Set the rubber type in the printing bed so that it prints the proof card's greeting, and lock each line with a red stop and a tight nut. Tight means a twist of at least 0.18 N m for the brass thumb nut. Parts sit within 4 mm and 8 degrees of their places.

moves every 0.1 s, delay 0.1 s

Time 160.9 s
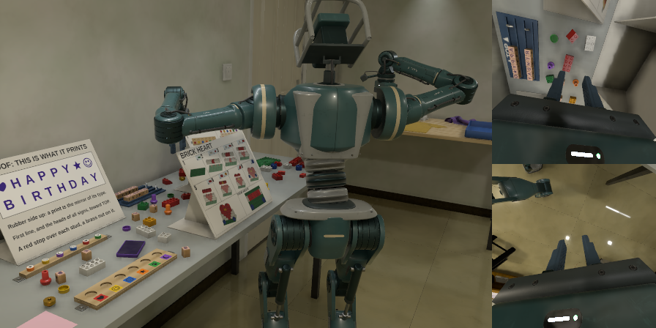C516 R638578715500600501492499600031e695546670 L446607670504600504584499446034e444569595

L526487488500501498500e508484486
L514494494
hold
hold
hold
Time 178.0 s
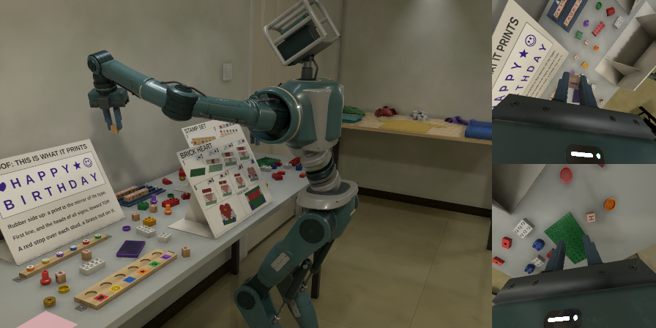C516 R513640825501600499448501585034e572564788 L397578622508596526599495488019e454549573

R479518512501505501500
R488509506
hold
hold
hold
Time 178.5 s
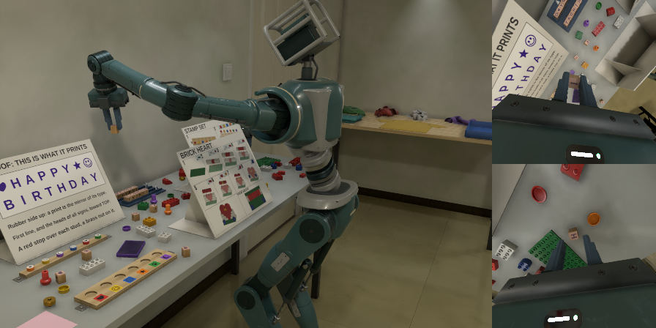C516 R506647830500600500453500588034e563567787 L397578622508596526599495488019e454549573

hold
hold
hold
R499500499
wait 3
R501514500500497500500
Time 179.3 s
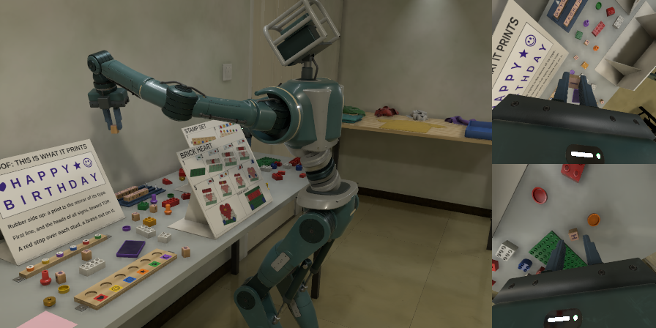C516 R506647829500600500453500588034e563567787 L397578622508596526599495488019e454549573

R501527500500495500500
R500528500
R500520500500499500500
R500510500
hold
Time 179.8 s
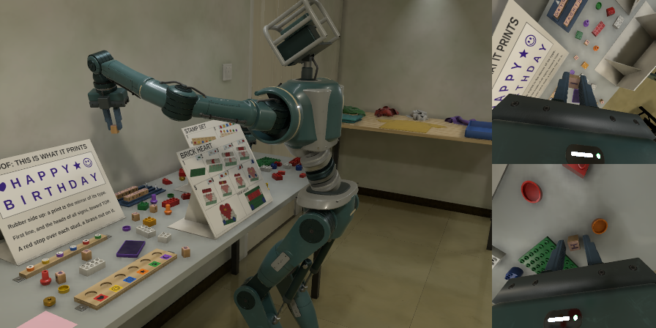C516 R506658829500600500449500586034e560573785 L397578622508596526599495488019e454549573

hold
R500500500500500500476
hold
hold
hold
hold
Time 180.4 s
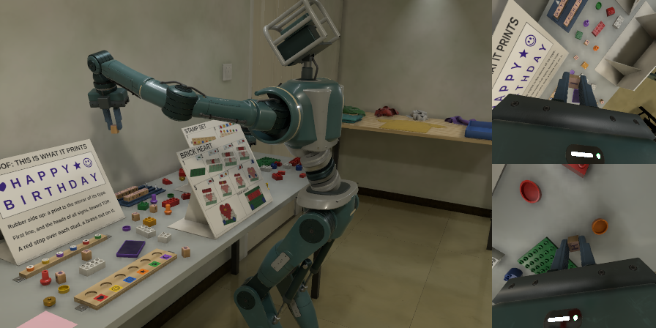C516 R506658829500600500449500586020e560573785 L397578622508596526599495488019e454549573

hold
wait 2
R500484499 L500508511
R503467498 L501518523500501501500
R513457491 L501526533
R525457482 L501530538500501501500
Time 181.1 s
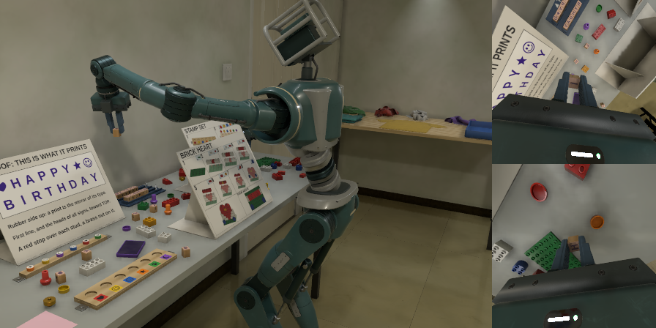C516 R508646828500600500449500586019e567567787 L397584631508596526599496487019e453551575

R533459477e553476503 L502533539500502501500
R536461474 L502534539500502501500
R535461471 L502535539500502501500
R533461470 L501536539
R529461468499499499500 L501536537501501501500
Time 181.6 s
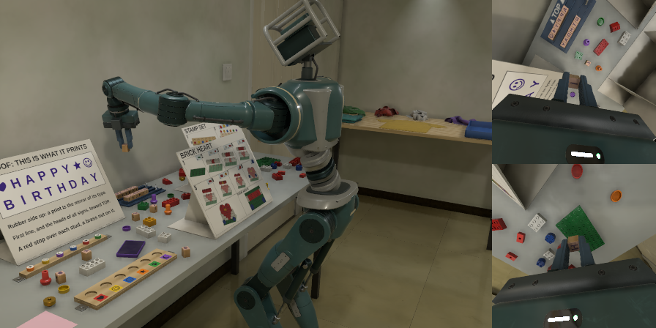C516 R525624813499600501449499586019e596560786 L399603653508596525599497483019e448557585

R525460465 L501536537501502501500
R518459462 L501537536
R512459460 L501536534500501501500
R506460458 L500529527500501501500
R500461456 L501520519
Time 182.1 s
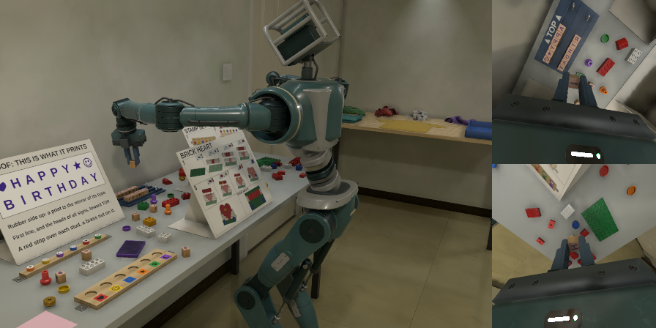C516 R533602792499600501449499586019e607561782 L400622671508596525598497481019e444564598

R493462455 L501510509
R488464455
R484465455e474476505 L499500500
R483467456e471471503 Le500496500
R486473463
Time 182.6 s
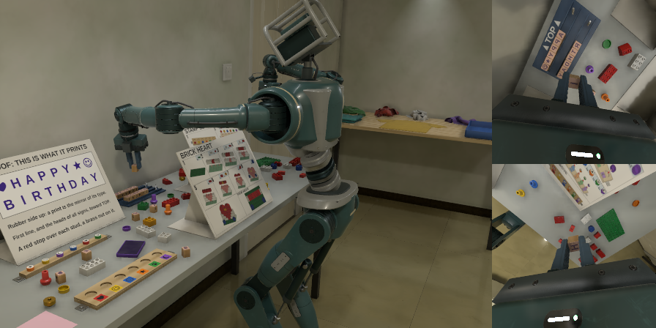C516 R526583769500600501449499586019e597551784 L400625673507596526598498481019e443565600

R490481474
R494490486
hold
hold
hold
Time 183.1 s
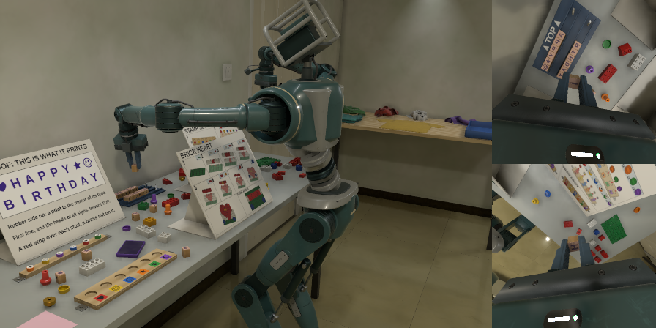C516 R523578762500600500449500586019e591546784 L400625673507596526598498481019e443564601

B499502498
B496507492
B494514483
B491522474
B489527467
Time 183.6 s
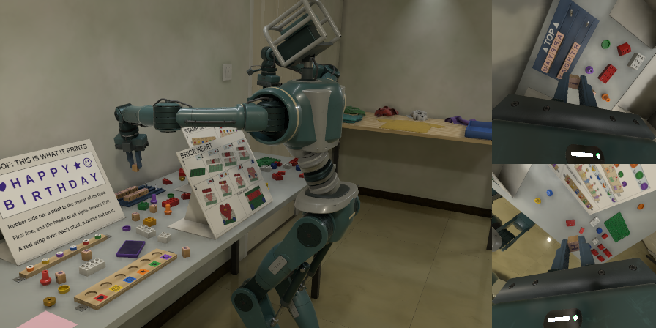C516 R529578756500600500454500589019e597546777 L401625675509596525597498475019e440564600

B487531462
B487533460
B487533460
B488531463
B489527467
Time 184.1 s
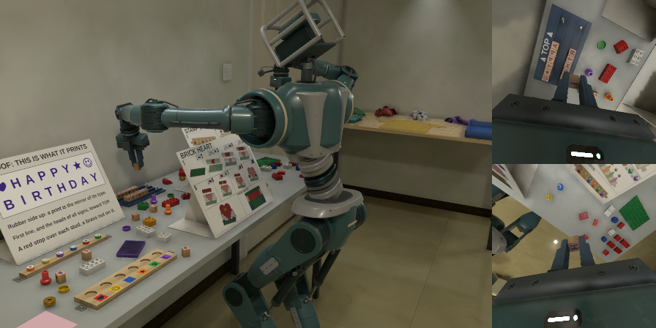C516 R540578741499600500468500595019e611546752 L402625680512596524592498461019e431564600

B491521474
B494514482
B497507491
hold
hold
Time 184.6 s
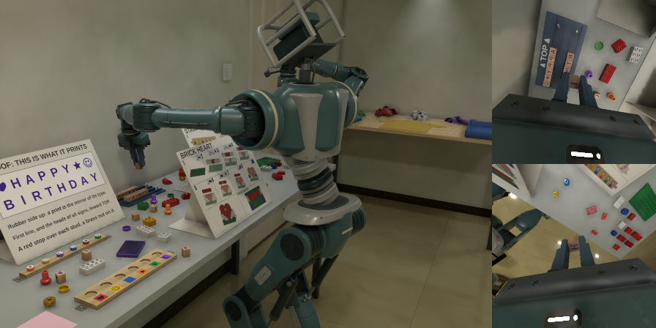C516 R544578736500600500472500596019e616546741 L403625681513596523590498457019e427564600

hold
hold
L503511511500501500500
L507523524500502501500
L509535531500503501500
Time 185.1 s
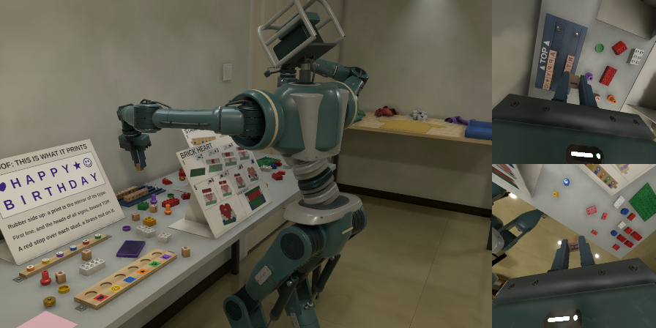C516 R544578736500600500472500596019e616546741 L405631688513596523589498455019e427567605

L509540531501503502500
L507537525
L505528517501501501500
L502515508
hold
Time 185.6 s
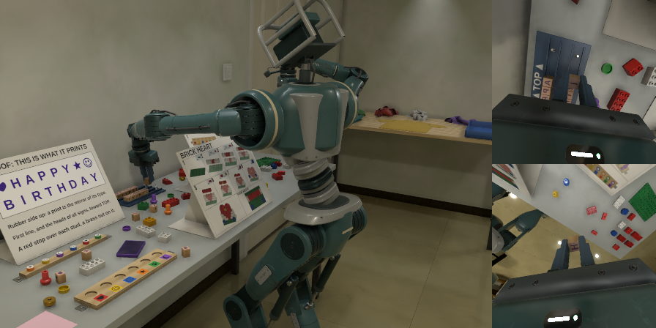C516 R544578736500600500472500596019e616546741 L408646697513596524588500453019e432575617

L500500500
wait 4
L500500501
hold
hold
hold
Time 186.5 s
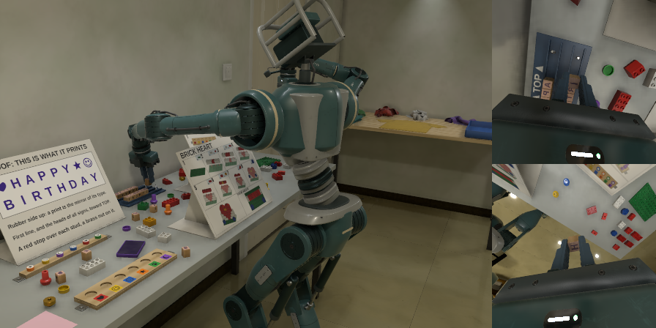C516 R544578736500600500472500596019e616546741 L408646698513596524588500453019e432576618

L501509498500501500500
L502518497
L501520498
L500515499
L499509498
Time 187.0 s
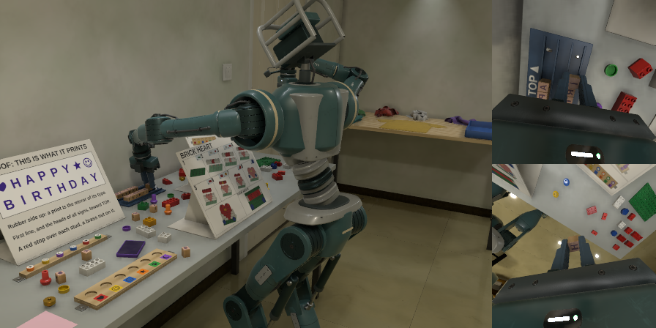C516 R544578736500600500472500596019e616546741 L409653697513596524588500452019e433579618

L498505497
L499504496
hold
hold
hold
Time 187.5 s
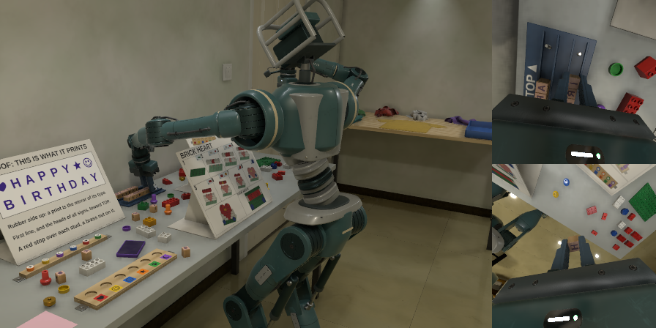C516 R544578736500600500472500596019e616546741 L408654696513596524588500452019e433580618

L501500500499500500512
hold
L500500500500500500500
hold
hold
hold
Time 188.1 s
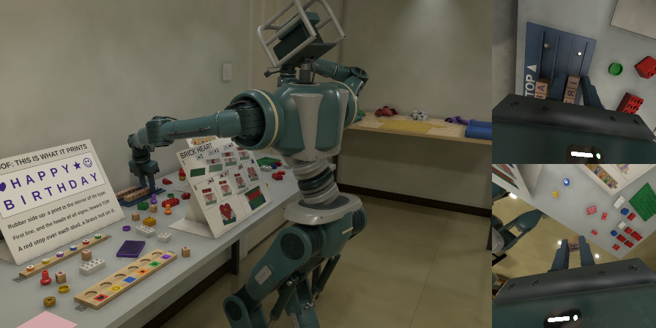C516 R544578736500600500472500596019e616546741 L408655696513596523588500452031e433580618

L500485500
L500471497500498500503
L500468481499494500500
L501476463498491500500
L500487451498490501500
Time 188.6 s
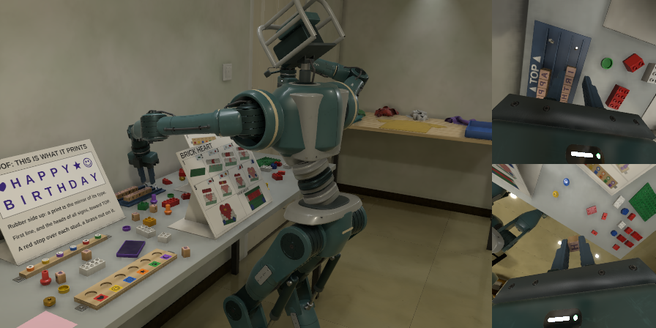C516 R544578736500600500472500596019e616546741 L408643688510597523591500459034e428572606

L501496446498489501500
L502500444497489500500e499489447
L502501444497489500500
L501501445497489500500
L500501444497490500500
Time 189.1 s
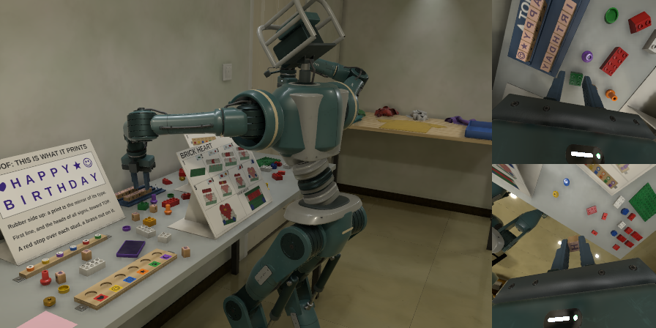C516 R544578736500600500472500596019e616546741 L407642655504598520598500481034e427567577

L499500444497490500500
L499500444498489500500
L498500444498489499500
L497500444497489499500
L496500445497489499500
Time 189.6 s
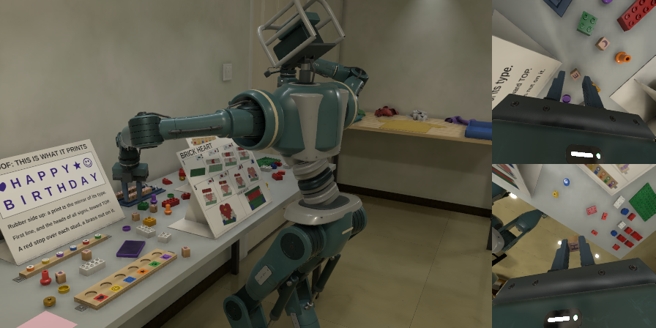C516 R544578736500600500472500596019e616546741 L405642628500599517600500499034e436566553

L496501445497490500500
L495501445497490500500
L494500444497489499500
L493500444497489499500
L492500445497489499500
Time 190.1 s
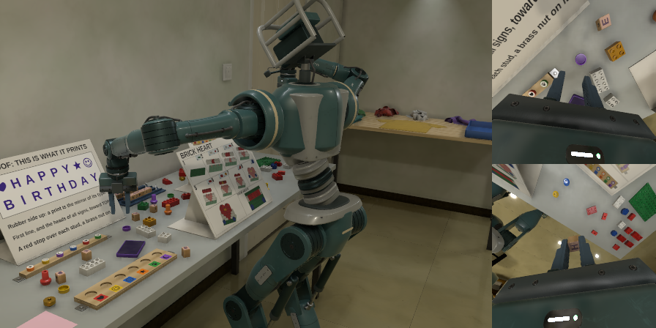C516 R544578736500600500472500596019e616546741 L401642594498599511598500521034e449565536

L491500445497489499500
Re501500500 L491500445497490499500e520502484
L490500445498490499500
L489500446498489500500
L489501445497489499500
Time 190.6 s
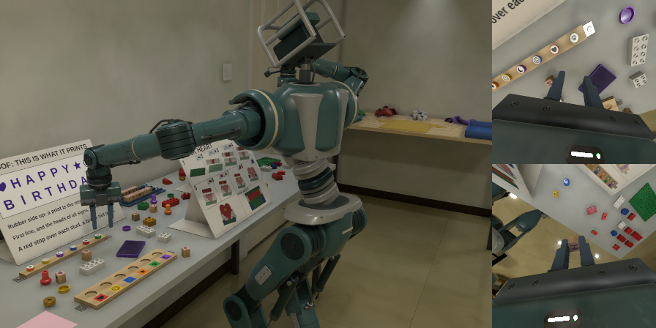C516 R544578736500600500472500596019e616546741 L394642565498600506591500540034e459565527

L488500446497489499500
L487500446497489499500
L486500446498489499500
L486500447498489499500
L487501448497490499500
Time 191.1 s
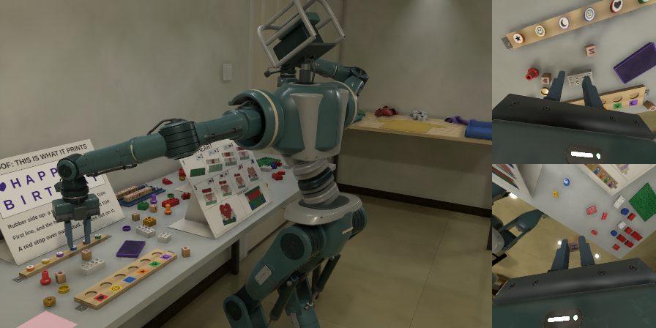C516 R544578736500600500472500596019e616546741 L387642538499600503582499557034e459565528

L490506458497491499500
L493512471498493499500
L496509486499496500500
L499503496
L500500500
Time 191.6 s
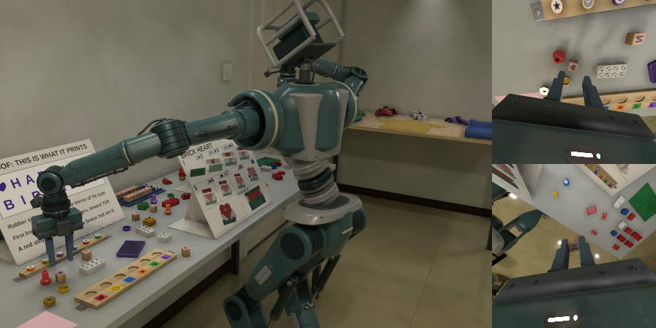C516 R544578736500600500472500596019e616546741 L383646525500600500576500565034e454565531

hold
L499503501
L497514502
L495525501500499500500
L495525500
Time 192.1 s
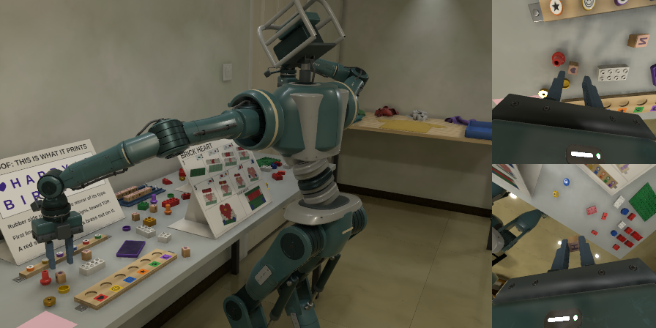C516 R544578736500600500472500596019e616546741 L382652526500600500575500566034e450566535

L497519500
L500510500
L500505500
hold
L499501500500500500477
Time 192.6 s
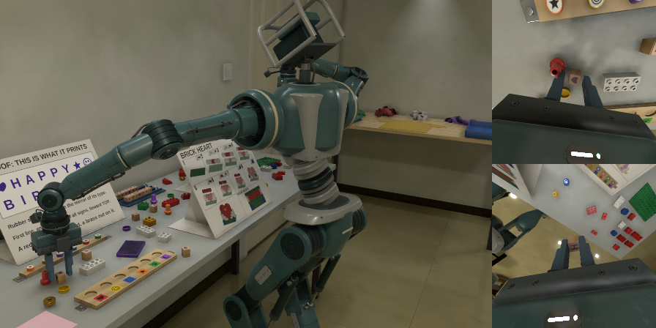C516 R544578736500600500472500596019e616546741 L381657526500600500575500566034e447567537

hold
hold
L501500500
hold
hold
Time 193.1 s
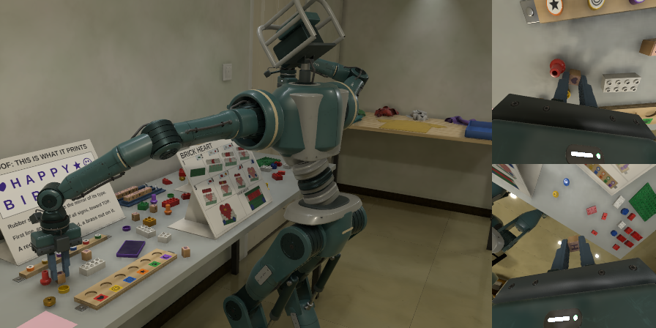C516 R544578736500600500472500596019e616546741 L381657526500600500575500566019e447567538

hold
R505508508500512500500 L500485501
R510518516500526500500 L502470503
R513524521500533500500 L508463515500500499500
R513526521500536500500 L514463527e528497479
R512528521500538500500 L518465536500500500500e528500480
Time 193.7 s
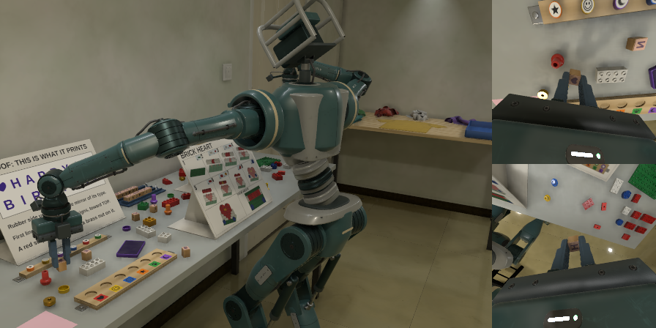C516 R549587744500600500517500599019e622552740 L384642532500600500575500566019e456565529

R512529520500538500500 L520468540e524500484
R512530519500537500500 L521470542e518499489
R511530517500536500500 L522472543
R509527514500532500500 L522472544
R507521511500525500500 L523472544
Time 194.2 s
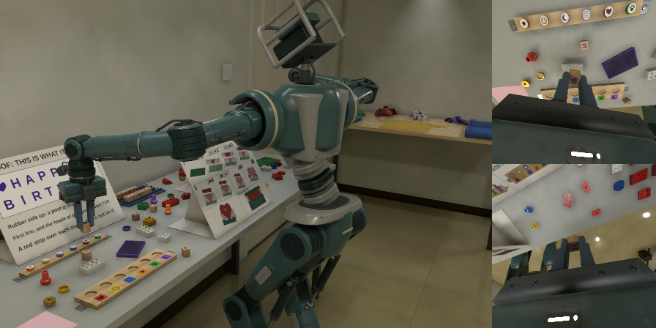C516 R555603753500600500575500566019e628559736 L397626553499600500575501566019e466565523

R503511507500514500500 L522472544
R501503502 L522472543e497501502
L522473544e493503504
L522473545e488502506
L522473545e484500509
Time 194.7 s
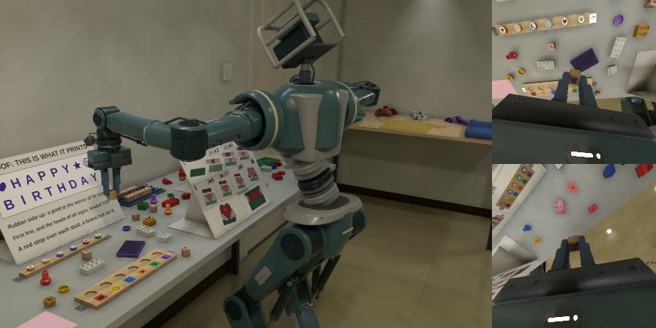C516 R556606755500600500583500556019e629560736 L408612574500600500575500566019e464565524

L523473544e481499511
L523473544e478498515
L522474544
L522474545
L522474545
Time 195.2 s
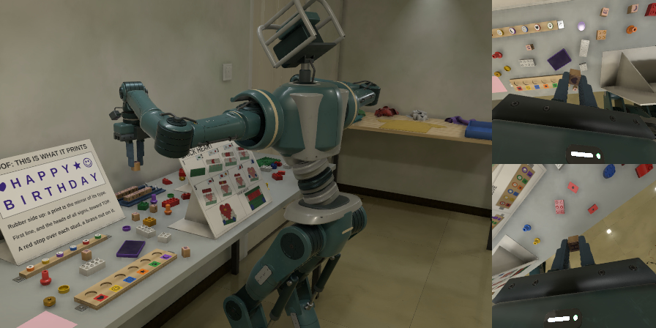C516 R556606755500600500583500556019e629560736 L421597597500600500575500566019e451563533

L522474544
L523475544
L523475544
L522476543500499500500
L517480535
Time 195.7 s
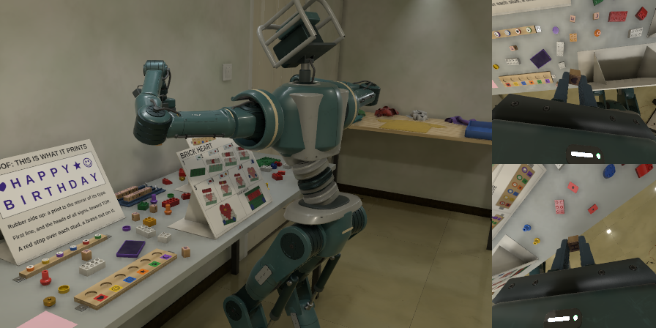C516 R556606755500600500583500556019e629560736 L434583620500600500575500566019e436558554

L512486524e489487524
L506493512e496491510
L502498504e499497503
Le500500500
hold
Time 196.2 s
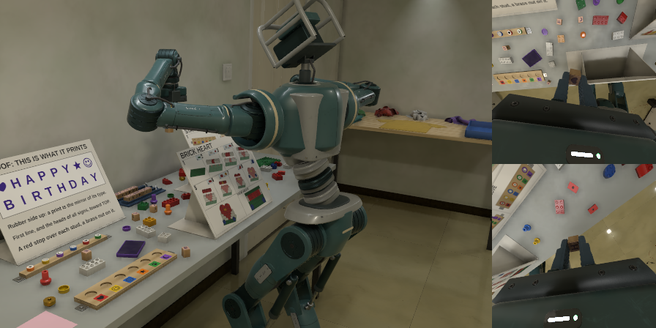C516 R556606755500600500583500556019e629560736 L439578629500600500575500566019e433554561

B500500501
B500503508
B498509521
B497515536
B495521549
B494526560
